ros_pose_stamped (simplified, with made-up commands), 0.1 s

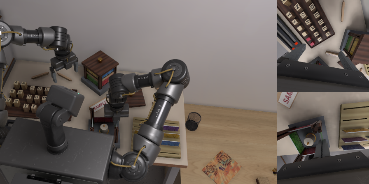R 384 -139 98, 0 -1 -100, 24 -97 1, 2. L 540 150 201, 0 0 -100, 78 -62 0, 110. Base. Camera -410 -260 1266, 65 3 -76, 15 -98 10
right_pose: {position: {x: 0.3845, y: -0.1394, z: 0.0984}, orientation: {x: 0.993, y: 0.119, z: -0.001, w: 0.003}}
right_gripper: {position: 0.0018}
left_pose: {position: {x: 0.5402, y: 0.1495, z: 0.2007}, orientation: {x: 0.901, y: 0.433, z: -0.001, w: 0.001}}
left_gripper: {position: 0.1100}
base: {forward: 0.0000, left: 0.0000, turn_left: 0.000}

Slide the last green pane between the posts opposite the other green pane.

right_pose: {position: {x: 0.3850, y: -0.1393, z: 0.0702}, orientation: {x: 0.993, y: 0.119, z: 0.000, w: 0.003}}
right_gripper: {position: 0.0000}
left_pose: {position: {x: 0.5404, y: 0.1498, z: 0.2005}, orientation: {x: 0.901, y: 0.433, z: -0.002, w: 0.001}}
